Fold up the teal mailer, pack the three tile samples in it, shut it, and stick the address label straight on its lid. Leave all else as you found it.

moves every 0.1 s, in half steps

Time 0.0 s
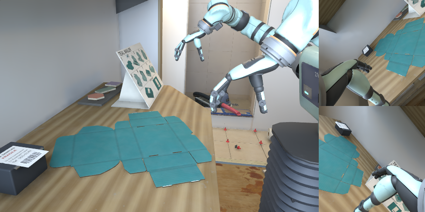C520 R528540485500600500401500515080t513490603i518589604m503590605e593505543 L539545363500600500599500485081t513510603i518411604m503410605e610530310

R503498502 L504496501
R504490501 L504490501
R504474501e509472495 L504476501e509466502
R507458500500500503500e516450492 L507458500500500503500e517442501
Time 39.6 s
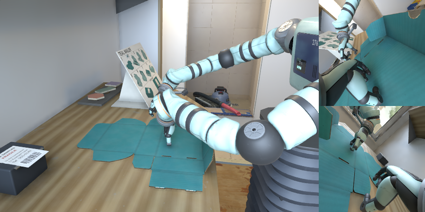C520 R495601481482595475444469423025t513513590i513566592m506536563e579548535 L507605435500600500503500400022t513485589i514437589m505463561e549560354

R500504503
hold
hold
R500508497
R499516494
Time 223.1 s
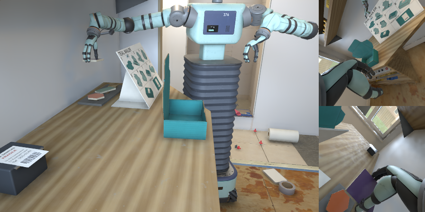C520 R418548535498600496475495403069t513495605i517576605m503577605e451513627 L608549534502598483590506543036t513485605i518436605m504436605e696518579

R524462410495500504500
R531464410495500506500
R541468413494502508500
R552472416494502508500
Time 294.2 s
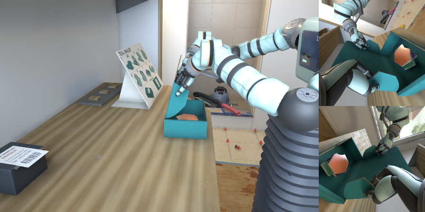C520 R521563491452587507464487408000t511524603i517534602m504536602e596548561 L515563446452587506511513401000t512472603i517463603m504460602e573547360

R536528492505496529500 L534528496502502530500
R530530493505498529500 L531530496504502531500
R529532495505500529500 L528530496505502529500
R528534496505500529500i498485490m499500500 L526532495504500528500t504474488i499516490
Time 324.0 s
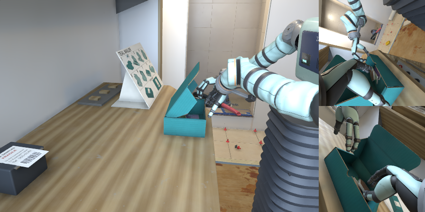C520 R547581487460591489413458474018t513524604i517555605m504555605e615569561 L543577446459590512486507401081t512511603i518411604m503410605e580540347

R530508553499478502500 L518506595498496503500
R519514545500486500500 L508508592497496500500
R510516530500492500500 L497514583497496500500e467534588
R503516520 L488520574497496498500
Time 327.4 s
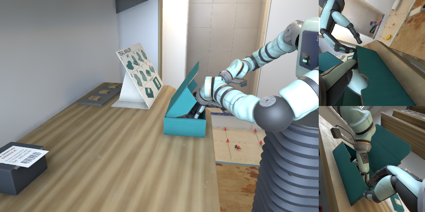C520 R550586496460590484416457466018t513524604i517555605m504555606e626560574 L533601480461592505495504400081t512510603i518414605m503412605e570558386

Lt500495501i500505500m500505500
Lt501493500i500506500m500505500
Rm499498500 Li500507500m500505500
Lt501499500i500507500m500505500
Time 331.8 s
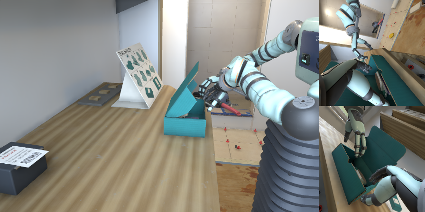C520 R552582498460591484416458467038t512514604i518564605m503565605e627557576 L545578457448585510494508400081t512509604i518413605m503412605e576549358

R511466521495500506500 L501486400503504492500
R508460532494502511500 L486490401503504490500e547442415
R504454544492504514500 L469490406503502487500e541438433
R500450546489504517500 L449490413499502484500e526440457
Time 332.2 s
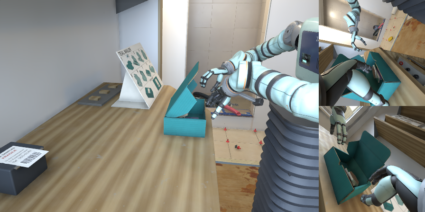C520 R553574505454587481419450470038t512514604i518564605m503565605e634550582 L542576436454588513492511401081t512509604i518413605m504412605e586537340

R497448543489504517500 L431488422499502484500
R493444532488504519500 L422490437501502483500
R485440519488504519500e515488507 L419492455499502482500
R481436508488504519500 L413494486498504483500
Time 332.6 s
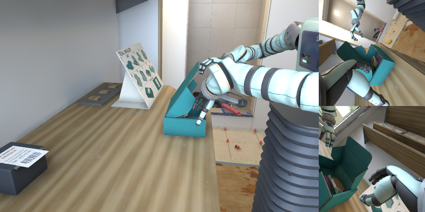C520 R551563511444579475424439476038t512514604i518564605m503565605e641544585 L529574423465593514491512401081t512509604i518413605m504412605e585531339

R477434500488502519500 L409496516497504485500
R478438496488502516500 L409500536497502485500
R480440493489504517500 L412500549495502486500
R485446476488504519500 L425502561494502488500
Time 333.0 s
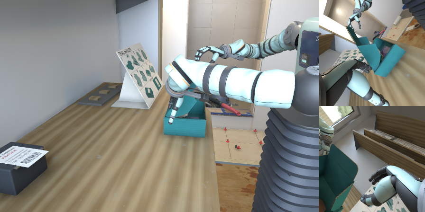C520 R545548511433568470433427485038t512514604i518564605m503565605e637546584 L506575428479597514489512401081t512509604i518413605m503412605e570533357

R493456460489504517500 L442504572496502489500
R499462446489504517500 L468508584496500492500
R500468437489502517500e452566448 L490512595496500495500
R500470434489502517500e450562441 L500514598496502495500
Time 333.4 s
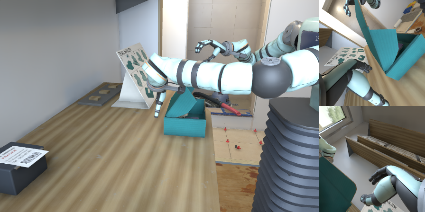C520 R543540502425557467442419492038t512514604i518564605m503565605e628560575 L497577443487598512488510401081t512509604i518413605m504412605e560533381

R500474434488502516500e453562433 L506516593496502495500
R498482433489502514500e459560425 L511524574
R497490432492502514500e464554422 L515530549498500499500
R494498430493502512500e471546422 L519534525
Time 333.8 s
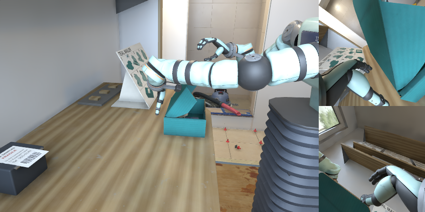C520 R542535487419546464451413500038t512514604i518564605m503565605e619573559 L498582461491599511487509401081t512509604i518413605m504412605e559534397

R489506429494502511500e477540425 L521534506
R489510429494502511500e483536427 L520524497
R490512434493502510500e488530433 L517514498
R496506459 L511506499
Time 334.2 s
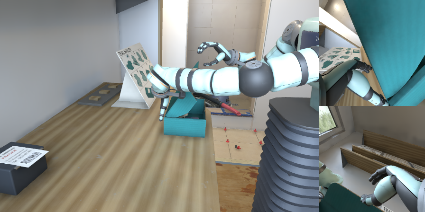C520 R540537472414537464459409505038t512514604i518564605m503565605e615581542 L502589463491599510487509401081t512509604i518413605m503412605e560538395

hold
hold
hold
hold
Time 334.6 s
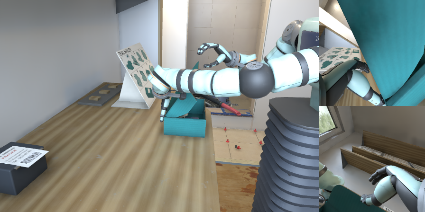C520 R539538468414535463460409507038t512514604i518564605m503565605e615582540 L502589463491599510487509401081t512509604i518413605m504412605e560539394

hold
R502498497
L504496498
hold
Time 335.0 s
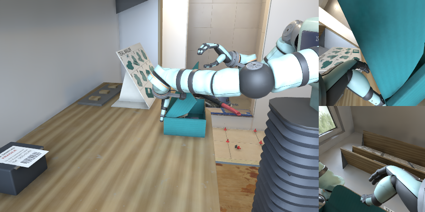C520 R539538468414535463460409507038t512514604i518564605m503565605e615582540 L502589462491599510487509401081t512509604i518413605m503412605e560539394

hold
hold
R493510502t500505500i500496500m500495500
R485522503
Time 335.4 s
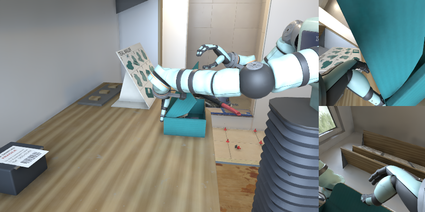C520 R538540468414535463460409507034t512516604i518562605m503562605e615582540 L502589462491599510487509401081t512509604i518413605m503412605e560539394

R482526504i500496500m500495500 L503496500
R482528504t500504500i500496500m500495500
R482528504t500504500i500496500m500495500
R483524502i500496500m500495500
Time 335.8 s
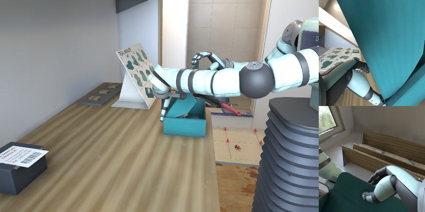C520 R534546469414535463460409507025t513520604i517558605m503557605e618583541 L502589462491599510487509401081t512509604i518413605m503412605e560538394

R492512501t500504500i500496500m500495500
R499502502t500504500i500496500m500495500
Rt500504500i500496500m500495500
Rt500504500i500496500m500495500
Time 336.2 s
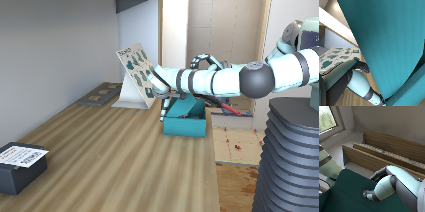C520 R532548470414535463460409507014t513525604i517553605m503550605e618583541 L502589462491599510487509401081t512509604i518413605m504412605e560538394

Rt500504500i500496500m500495500
Rt500504500i500496500m500495500
Rt500504500i500496500m500494500
Rt500504500i500495500
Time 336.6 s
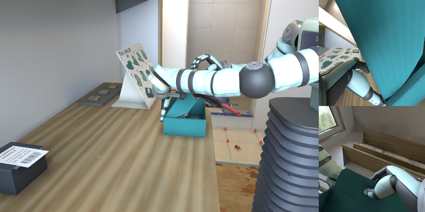C520 R532548470414535463460409507004t513529604i517548605m503544606e618583541 L502589462491599510487509401081t512509604i518413605m503412605e560538394

Rt500505500i500495500
Rt500505499i500497499m500498499
Rt502516493i499490495m500495496
R501498498t503526487i499484492m501492495
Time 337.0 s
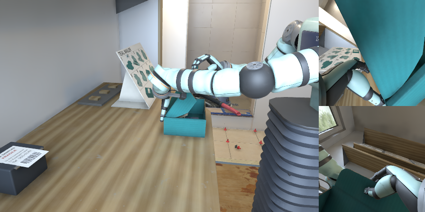C520 R533548470414536463459409507000t513531605i517546605m503542605e618583541 L502589462491599510487509401081t512509604i518413605m504412605e560538394

Rt503528485i499483491m501491495
Rm501490495
Ri499483492
hold
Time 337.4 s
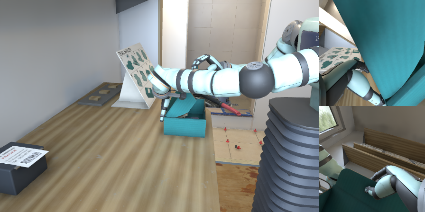C520 R532548469414536463459409507000t514533603i518545604m502541605e618583540 L502589462491599510487509401081t512509604i518413605m503412605e560538394

R503494500
hold
R504494498
hold
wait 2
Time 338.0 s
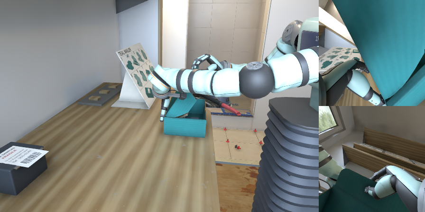C520 R533548469414536463459409507000t514533604i518545605m502540605e618583540 L502589462491599510487509401081t512509604i518413605m503412605e560538394

R507500500501502511500e507504500
R512504497502502517500
R515508497504500518500
R515508497504500521500
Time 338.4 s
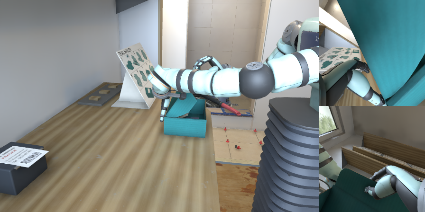C520 R534549469411528464468405505000t514533603i519545605m502540605e621585540 L502589462491599510487509401081t512509604i518413605m504412605e560539394

R514510498505502526500
R517516498506502532500
R517518498508500536500
R515516497508500539500t501526486i498483491m502491494
